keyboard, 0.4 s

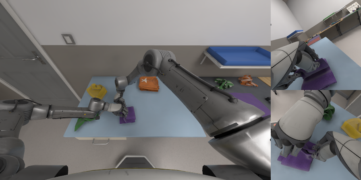R -97 663 417, 48 86 -15, -87 49 0, 0, tips 17 41 135, 28 56 136, 5 48 133, -11 51 132. L -87 663 320, 42 91 -7, -91 41 -11, 0, tips 18 -45 133, 25 -61 135, 6 -63 136, -11 -59 132. Base. Head 0 48. Camera 1498, 0 75 67, 100 0 0

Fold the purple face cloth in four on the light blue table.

R> a4 f4 l1 L> a3 f5 l1 x1
